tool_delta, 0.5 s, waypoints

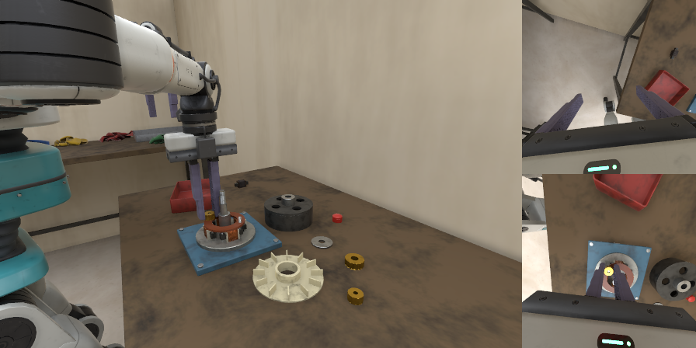R -121 230 510, -1 100 0, 90 1 44, 21. L -351 53 969, 0 100 0, 78 0 -63, 128. Base. Camera 292, -1 29 96, 100 5 0

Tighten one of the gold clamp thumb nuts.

R498497499500499407515 L500500500 B500500500
